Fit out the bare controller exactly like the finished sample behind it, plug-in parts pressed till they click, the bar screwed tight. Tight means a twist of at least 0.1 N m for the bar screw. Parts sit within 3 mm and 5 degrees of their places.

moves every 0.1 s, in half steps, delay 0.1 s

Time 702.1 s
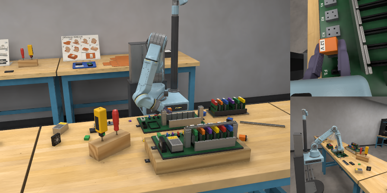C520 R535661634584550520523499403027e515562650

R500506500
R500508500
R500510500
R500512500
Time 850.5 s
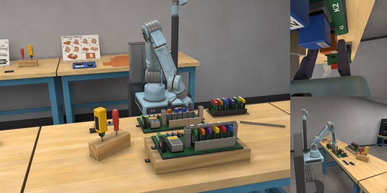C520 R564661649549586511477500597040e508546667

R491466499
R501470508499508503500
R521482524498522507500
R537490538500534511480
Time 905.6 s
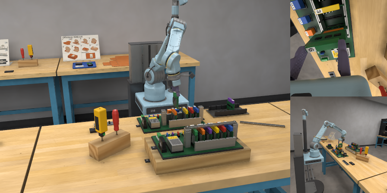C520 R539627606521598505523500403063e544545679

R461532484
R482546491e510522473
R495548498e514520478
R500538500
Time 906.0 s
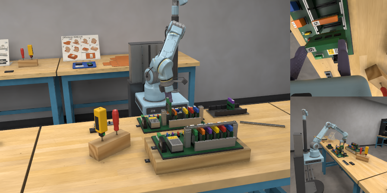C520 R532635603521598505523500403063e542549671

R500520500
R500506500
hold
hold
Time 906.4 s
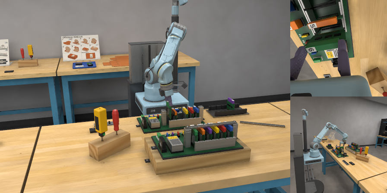C520 R532639603521598505523500403063e543551669

R499502498504500499500
R499504498506500498500
R499506498
R501506502
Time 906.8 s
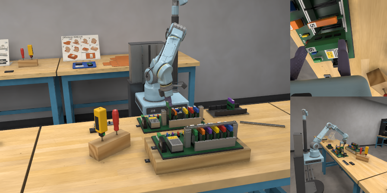C520 R531639603522597507523502403063e543552668

R501508502
R500508500
R500510500
R500510500
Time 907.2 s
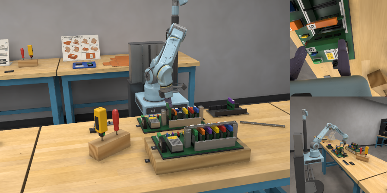C520 R532641603522597507523502403063e543552667

hold
hold
hold
R500510500
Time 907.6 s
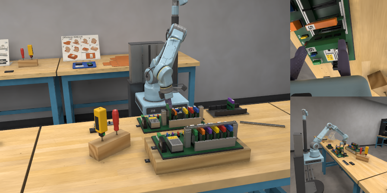C520 R532642603522597507523502403063e543553667

R500522500
R500526500
R498522501
R498518501
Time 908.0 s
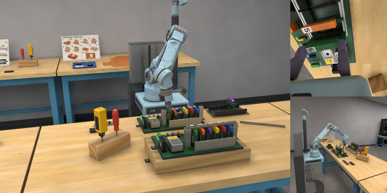C520 R532646603522597507523502403063e544554665

R500514500
R500510500
R500510500
R498510501
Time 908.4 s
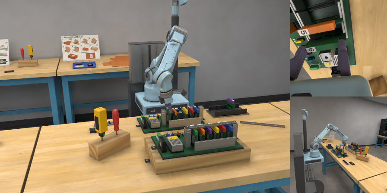C520 R532649603522597507523502403063e544555664

R499512503
R501512502
R501514502
R501516502
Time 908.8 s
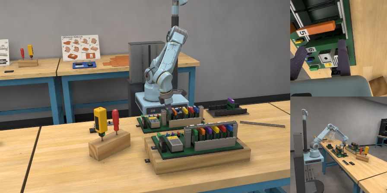C520 R532649603522597507523502403063e544556663

R499518503
R501518502
R500520500
hold
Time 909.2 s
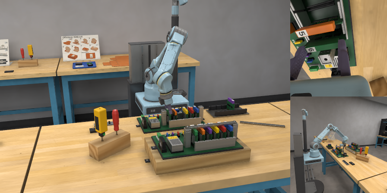C520 R532650603522597507522502403063e544556663

R500518500
R500510500
R500502500
hold
hold
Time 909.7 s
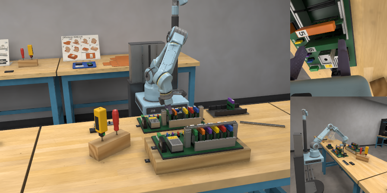C520 R532650603522597508522503403063e544556663

R500500500500500500500
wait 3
R500500500500500500510
hold
hold
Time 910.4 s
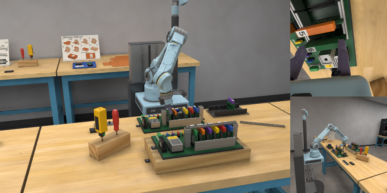C520 R531650603522597508522503403065e544556663

hold
hold
R501498497
R500494494
R500488494
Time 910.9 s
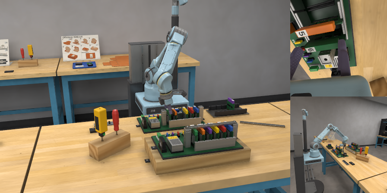C520 R532650603522597508522502403072e544556663

R499482498
R518476510498490501500
R547474524498478501460
R570472537497470499460
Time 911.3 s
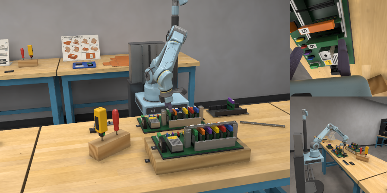C520 R533646603522597508525502403072e544554665

R581470544497464499460
R589476547498460501460
R594484550500458500469
R593492548500458500500
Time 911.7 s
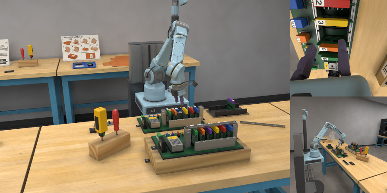C520 R550640612519597511550500413037e548548676

R593496548500458500500
R593498548500458500500
R593500548500458500500e534502531
R592500551500458500500
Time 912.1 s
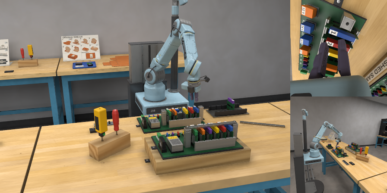C520 R570639623515598517575500434020e553546683

R594502550500456500500
R591500549500458500500
R596500549500458500500
R596502549500456500500
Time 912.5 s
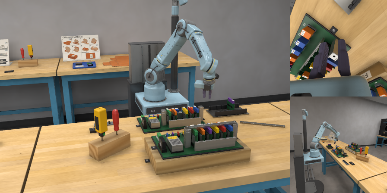C520 R590639634508598520592500461020e560548689

R593504548498456501500
R591508549500458500500
R591510549500460500500
R583512543500462500500
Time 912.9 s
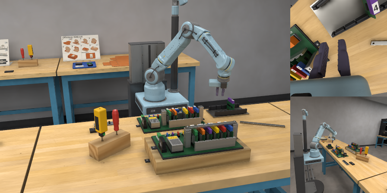C520 R611640645501598521600500493020e568551692

R570512537500468500500
R552512528499476498500
R538508518499484498500
R520504510500492500500
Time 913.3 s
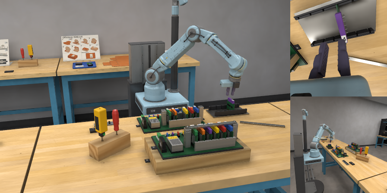C520 R626642653496598521599500517020e576557694

R508502504500496500500
hold
hold
R499522504
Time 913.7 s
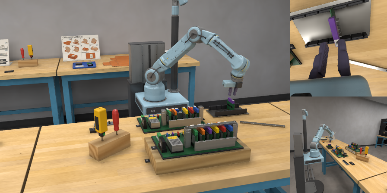C520 R629643655495598520598500521020e577558694

R499542509e517514505
R499548509
R498540507
R496524501
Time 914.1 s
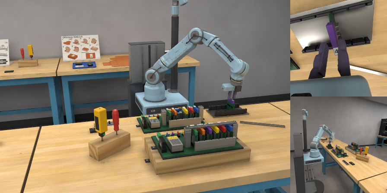C520 R629650656495598520598500521020e580560694

R496510499
R496502499
hold
hold
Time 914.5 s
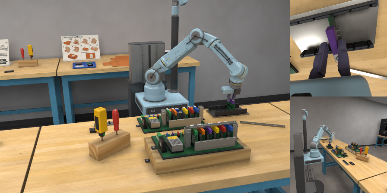C520 R628653656496598520598500521020e580561694

R500500500500500500480
hold
hold
hold
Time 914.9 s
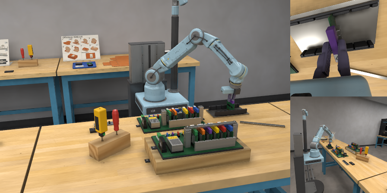C520 R628653656496598520598500521012e580561694

hold
hold
hold
hold
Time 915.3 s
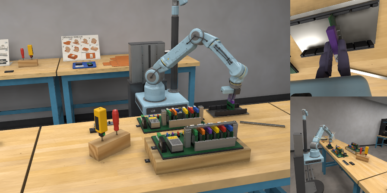C520 R628653656495598520598500521011e580561694

R500494500
R500486500
R500472500
R502458499500502500500
R502442499500510500500
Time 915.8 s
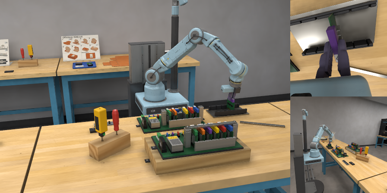C520 R628651656495598520598500521011e579560695

R500434500500522500500
R495432498500538500500
R490438495500552500500
R472452486500556500500
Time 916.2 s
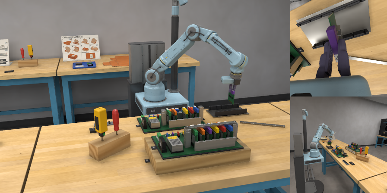C520 R628637656499598520600500504011e575554697

R452466477500558500500
R438478469501560497500
R431484465500562500500
R426488464500564500500
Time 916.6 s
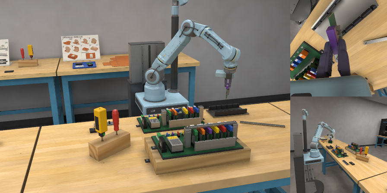C520 R619629651508598519592500461011e567548700

R428492464500564500500
R428496464500562500500e478484510
R425498462500562500500
R428498464500562500500
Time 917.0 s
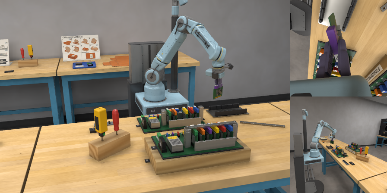C520 R605627644515598514568500426011e560543702

R425500462498564501500
R426500464499562503500
R426498464500562500500
R427500462500562500500
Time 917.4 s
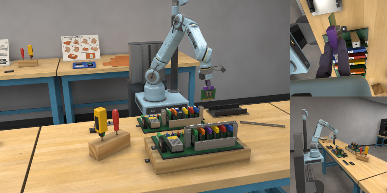C520 R586627635520598504520500402011e556540703

R425500462500562500500
R425500462500564500500
R424500465500564500500
R424502463498564501500
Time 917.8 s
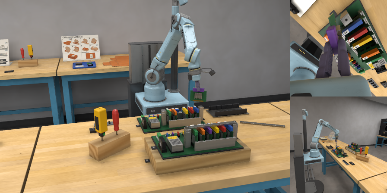C520 R570627627520598495472501404011e554540702

R424504463498562501500e520514485
R424508463500562500500e526520478
R429510466500562500500e527522474
R445514475500560500500e532524476
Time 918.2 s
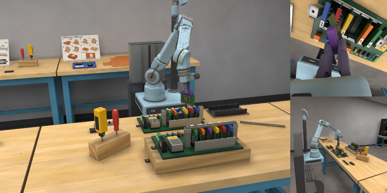C520 R553628618515598486430501428011e557543698

R462522483499558503500e538528482
R482530490499552503500e544534487
R492534496500544500500e547536490
R498536501500526500500e534528488
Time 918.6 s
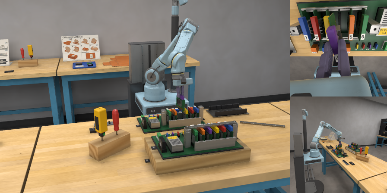C520 R545632614508598481408500460011e566549694

R500534500500510500500
R500520500500504500500
R500506500
hold
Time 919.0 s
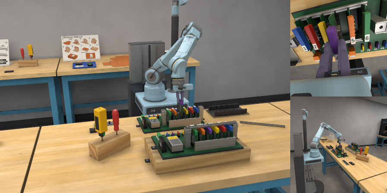C520 R544639614505598480403500477011e571553691

hold
R497508499
R497514499502500499500
R497514499
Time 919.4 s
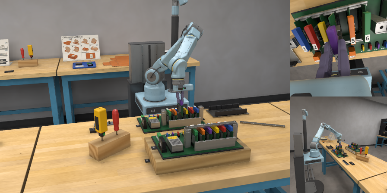C520 R544640614505598480403500477011e571554691

R500508500
R500506500
R500508500
R500510500
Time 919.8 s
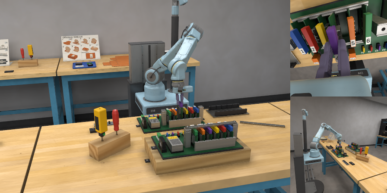C520 R544642614505598481403501477011e571555689

R500510500
hold
hold
hold
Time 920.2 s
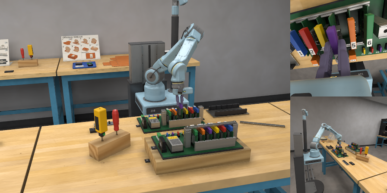C520 R544644614505598481403501477011e571555689

R500512500
R500522500
R500524500
R501522502
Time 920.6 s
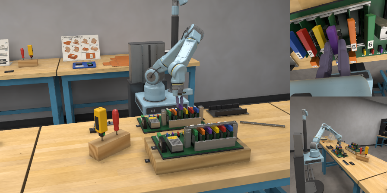C520 R544647614505598481403501477011e572556687

R500518500
R500514500
R500510500
R500508500
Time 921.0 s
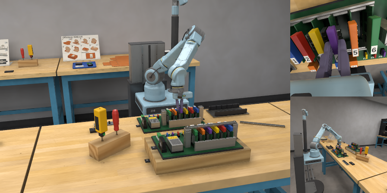C520 R544651614505598481403501477011e573558685

R500508500
R500510500
R500512500
R500514500
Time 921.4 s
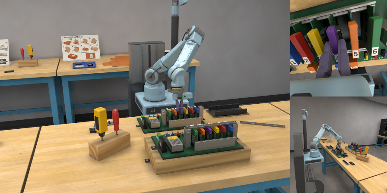C520 R544652614505598481403501477011e573558685

R500514500
R500516500
R500514500
R500516500
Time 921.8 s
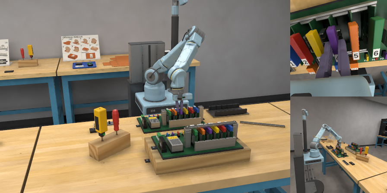C520 R544653614505598481403501477011e573559684

hold
hold
R502508499
R502502499
R500500500
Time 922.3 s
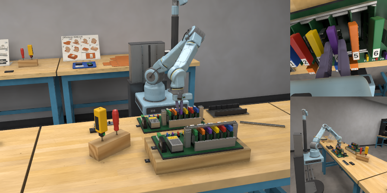C520 R543653614506598480403501477011e573559684

R500500500
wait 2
R500500500502500499510
R500500500502500499509
hold
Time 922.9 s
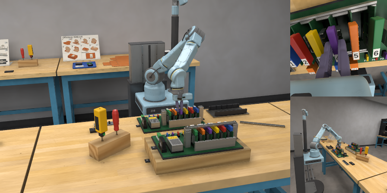C520 R543653614506598481403501477013e573559685

hold
R498498501
R496494499
R494490500
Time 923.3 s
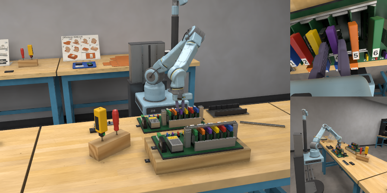C520 R543652614505598481403501477020e573559684

R494484502
R497480503
R499476504
R518478502498496501500
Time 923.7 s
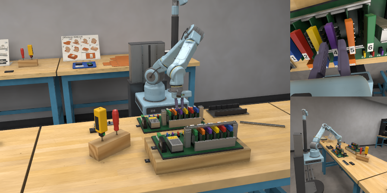C520 R542648614506598481403501477020e571557686

R548482498496488501500
R578486494496480499510
R597488492495472498500
R606488493493470498500
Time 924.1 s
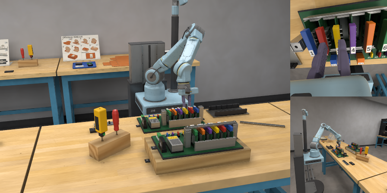C520 R555645614508598479406501466026e573556691

R610490493493470498500
R612494493495468498500
R609498491494468496500
R609500491494470496500
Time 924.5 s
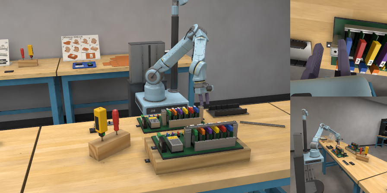C520 R579643612515596478416500445030e578557696

R612500493494470496500
R612500493494470496500
R610500493495470493500
R612500493495468493500
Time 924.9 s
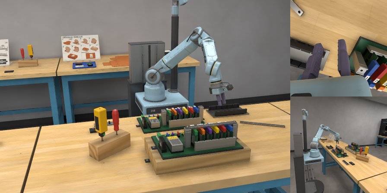C520 R603643611523595478431500428030e582562697

R610502493496468495500
R611508495496470495500
R608518494495470493500
R602532494497472492500e528556471
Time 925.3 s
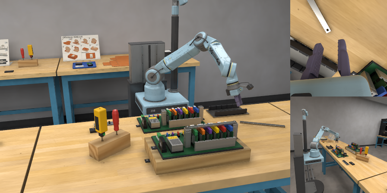C520 R627644610531593482450500414030e587568693

R595548492497472492500
R583558494498476494500
R566558496498482494500
R552550497499486496500
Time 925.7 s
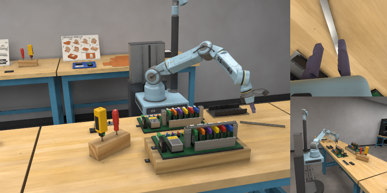C520 R647654609538591487467500406030e593582686

R537536496499490496500
R520522497499494498500
hold
hold
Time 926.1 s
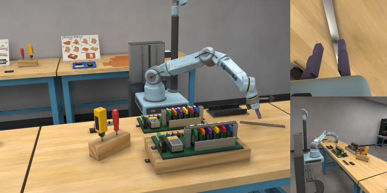C520 R654661608541591489473500404030e595590682

hold
hold
R509520495
R516540492
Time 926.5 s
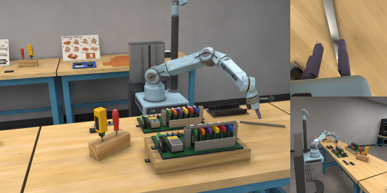C520 R654661608541591489473500404030e595590682

R518546492
R513536495
R508522499
R505510502
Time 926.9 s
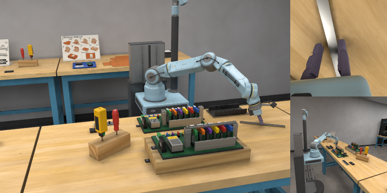C520 R658670607540591489473500404030e597598679

R501500504
hold
R500500500
R500500500500502500470
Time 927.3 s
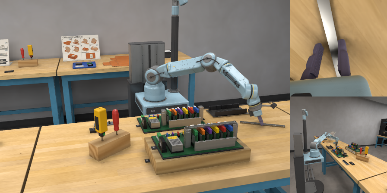C520 R658670607541591489473500404030e597598679

hold
hold
hold
hold
